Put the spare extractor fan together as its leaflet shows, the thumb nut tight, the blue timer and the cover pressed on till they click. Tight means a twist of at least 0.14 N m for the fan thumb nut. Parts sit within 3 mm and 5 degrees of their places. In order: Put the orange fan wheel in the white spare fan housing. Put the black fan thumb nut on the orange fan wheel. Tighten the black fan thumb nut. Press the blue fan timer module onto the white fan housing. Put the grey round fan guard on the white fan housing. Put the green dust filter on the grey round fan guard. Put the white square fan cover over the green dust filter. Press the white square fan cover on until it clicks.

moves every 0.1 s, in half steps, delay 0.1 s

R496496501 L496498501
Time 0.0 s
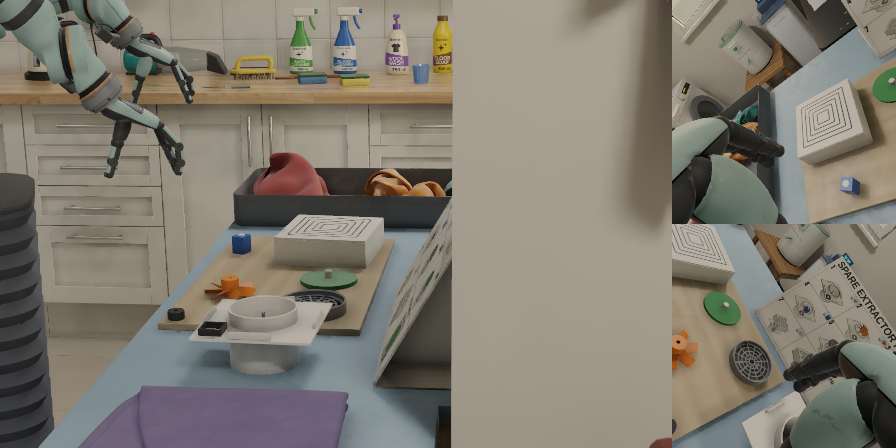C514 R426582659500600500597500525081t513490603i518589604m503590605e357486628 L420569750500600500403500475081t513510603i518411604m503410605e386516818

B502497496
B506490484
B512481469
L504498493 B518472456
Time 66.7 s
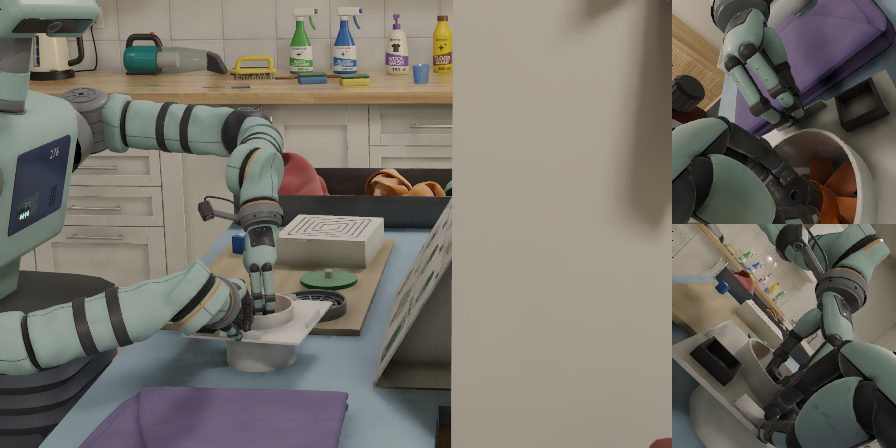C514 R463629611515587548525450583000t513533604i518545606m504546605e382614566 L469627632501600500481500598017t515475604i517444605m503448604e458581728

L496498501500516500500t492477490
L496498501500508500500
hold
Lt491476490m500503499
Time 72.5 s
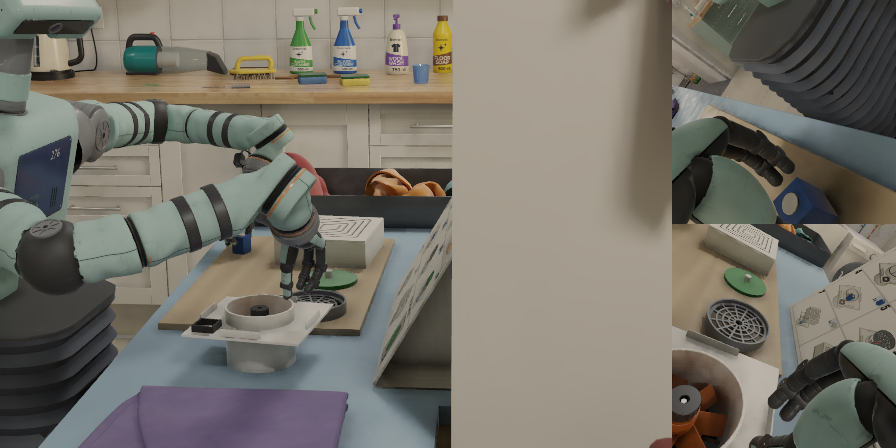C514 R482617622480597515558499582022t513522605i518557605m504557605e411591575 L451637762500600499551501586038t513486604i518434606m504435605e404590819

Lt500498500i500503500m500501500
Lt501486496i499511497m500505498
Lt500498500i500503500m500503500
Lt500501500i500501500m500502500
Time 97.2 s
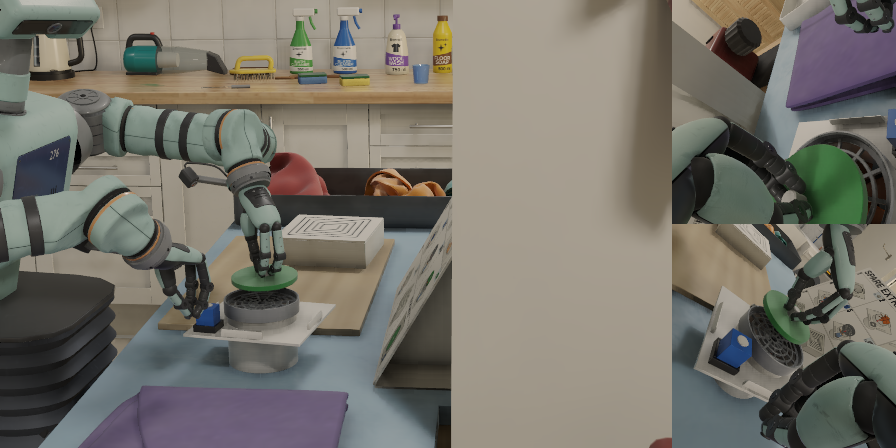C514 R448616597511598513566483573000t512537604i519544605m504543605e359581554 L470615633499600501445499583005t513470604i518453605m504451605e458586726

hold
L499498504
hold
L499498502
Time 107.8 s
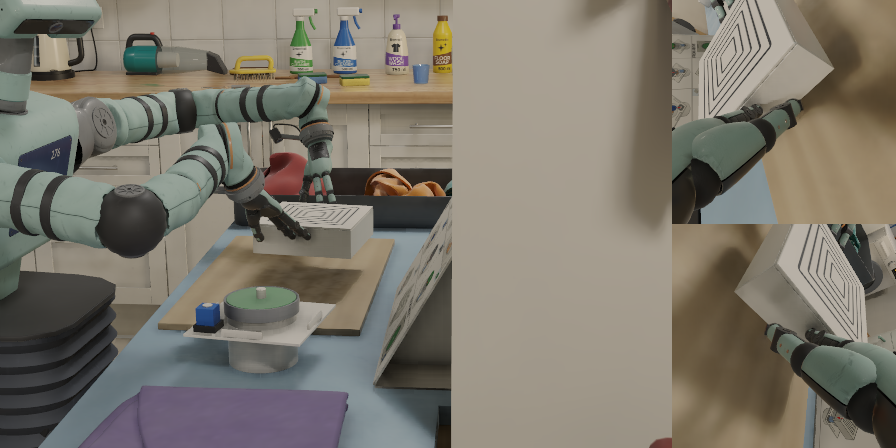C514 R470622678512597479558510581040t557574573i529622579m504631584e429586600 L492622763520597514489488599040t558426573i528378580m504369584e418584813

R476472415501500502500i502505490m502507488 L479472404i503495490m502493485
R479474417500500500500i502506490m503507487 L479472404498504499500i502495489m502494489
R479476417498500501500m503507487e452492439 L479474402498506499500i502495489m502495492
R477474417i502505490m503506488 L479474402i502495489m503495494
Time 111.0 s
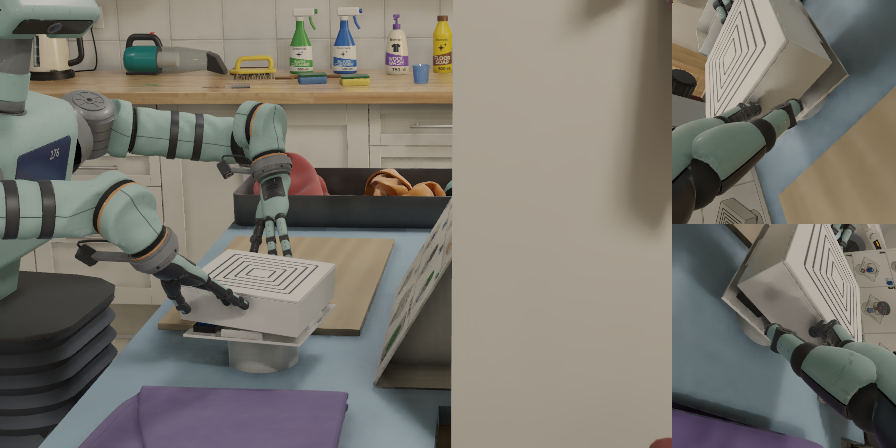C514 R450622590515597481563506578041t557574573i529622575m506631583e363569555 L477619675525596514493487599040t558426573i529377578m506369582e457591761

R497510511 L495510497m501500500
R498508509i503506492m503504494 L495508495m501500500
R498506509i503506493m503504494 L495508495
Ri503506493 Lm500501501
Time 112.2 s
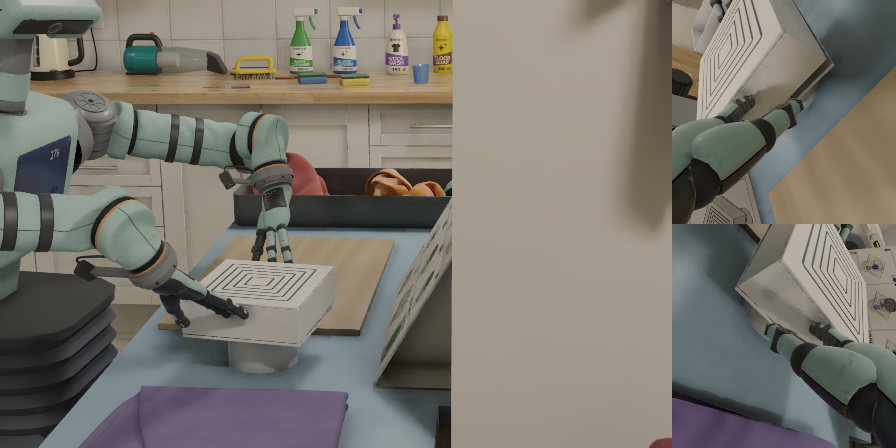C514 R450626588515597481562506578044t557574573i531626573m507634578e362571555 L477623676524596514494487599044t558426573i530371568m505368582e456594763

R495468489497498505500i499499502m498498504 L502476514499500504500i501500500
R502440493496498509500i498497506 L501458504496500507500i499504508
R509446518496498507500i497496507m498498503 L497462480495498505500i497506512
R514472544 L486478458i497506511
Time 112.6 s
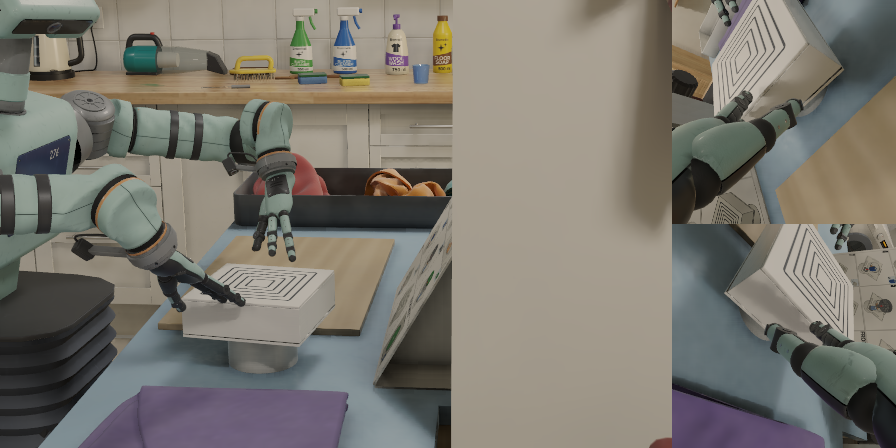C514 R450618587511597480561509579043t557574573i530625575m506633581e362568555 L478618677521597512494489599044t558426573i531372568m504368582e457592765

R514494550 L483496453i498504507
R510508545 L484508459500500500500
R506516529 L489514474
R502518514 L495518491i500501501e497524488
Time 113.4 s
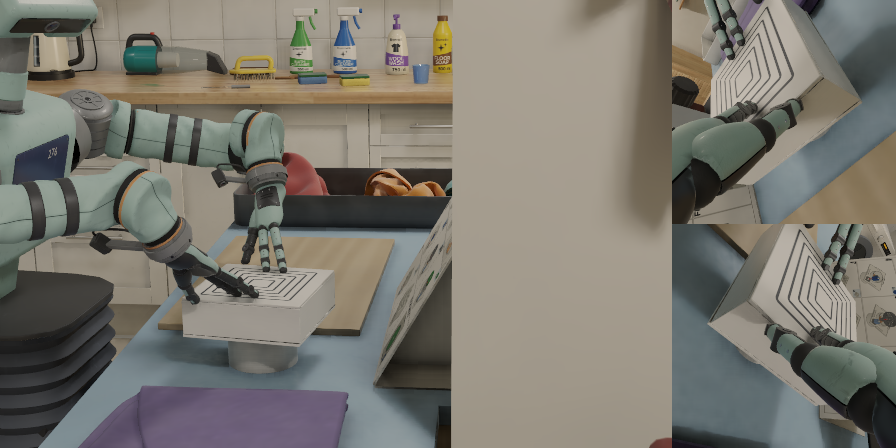C514 R453621597512597481561508579043t557574573i526625576m503634579e370575555 L474621667521597510493491599043t558426573i527375575m503366579e458594755

Ri504497504 Lm503503504
R501508502m503497504 Li503504505
R501506502i504496504m503497504 L501506502i503504506m503504505
R501488502i504496504m503497505 L501486502i503505506m504504505
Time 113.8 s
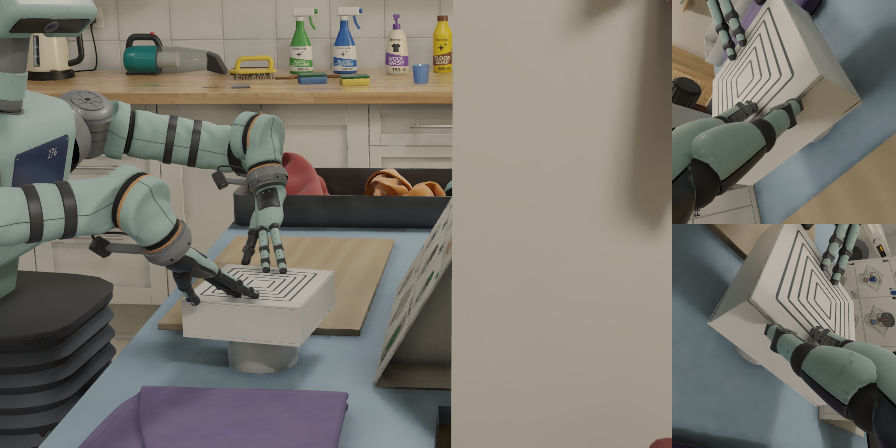C514 R453621597513597482561507579043t557574573i527624576m504633580e369575555 L474621667521597509493492599042t558426573i528375575m503367580e458595756

R498462501i504496505 L501462504i503505506m504504505
R484440486i503497503m502497503 L496440524i502504504
R463428471i499500500m500501499 L489426549i500498498m499499499
R446438455i498502498m499503496 L482436569i499496495m498498498
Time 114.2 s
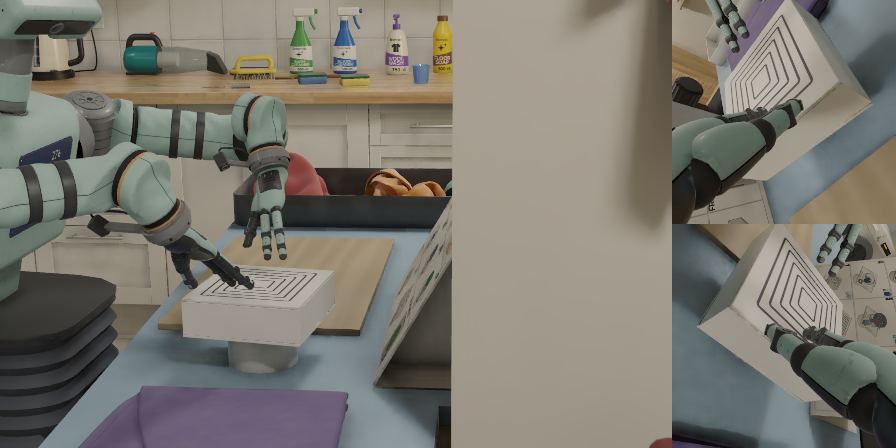C514 R452613594511597480561510579038t557574573i531620581m506628587e368571555 L474613670521597511493490599037t557426573i530382584m507370584e459589757

R439456444 L482456584i499495494
R446472447 L487474578i499497496
R458484456 L491484563
R475492472 L494492539
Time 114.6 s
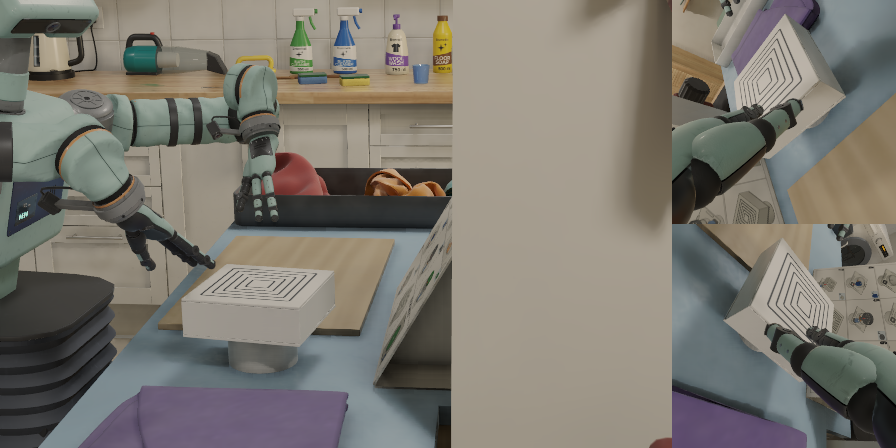C514 R440604583511597479560510579041t557574573i529623578m505631584e353554559 L471604686521597511493490599040t557426573i529379580m505368582e456582771

R489496489
hold
hold
L499496502
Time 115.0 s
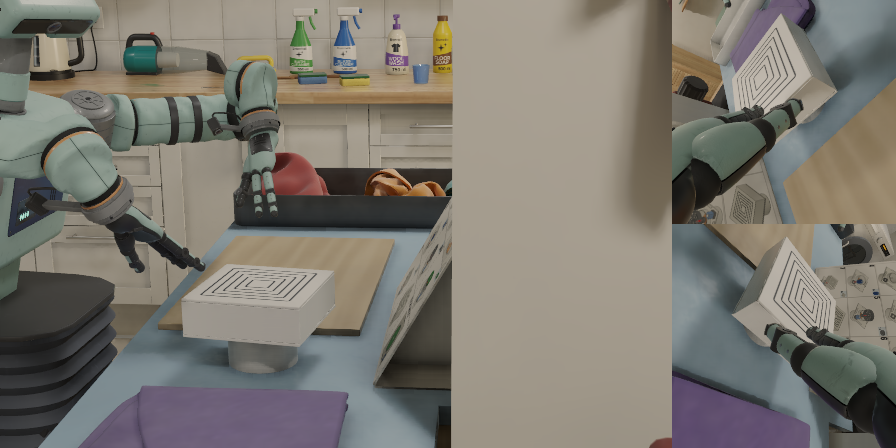C514 R438604581511597479560510579041t557574573i529623578m505631584e349549561 L471604689521597512493489599040t557426573i529379581m505368582e454581775

hold
R497496503
R497496505
hold
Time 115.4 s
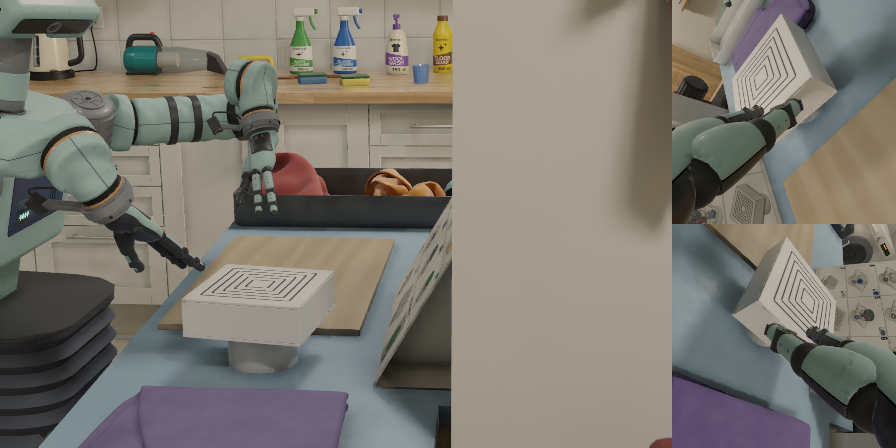C514 R438604581511597479561510579041t557574573i529623578m505631584e349549561 L471604689521597512493489599040t557426573i529379581m505368582e454581775

R497498503
hold
hold
hold
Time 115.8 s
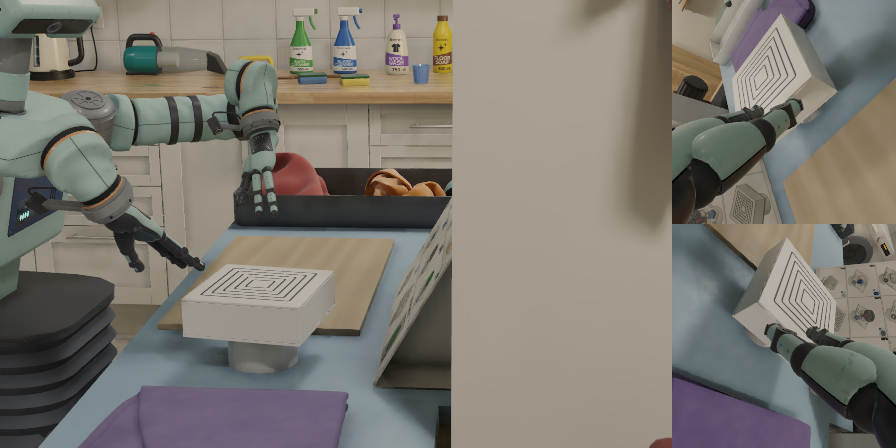C514 R438604581511597479561510579041t557574573i529623578m505631584e349549561 L471604689521597512493489599040t557426573i529379581m505368582e454581775

hold
hold
hold
hold
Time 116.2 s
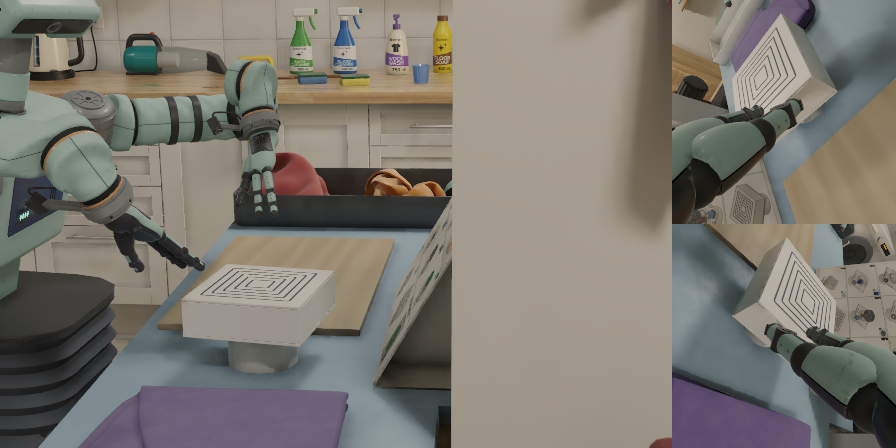C514 R438604581511597479561510579041t557574573i529623578m505631584e349549561 L471604689521597512493489599040t557426573i529379581m505368582e454581775

done
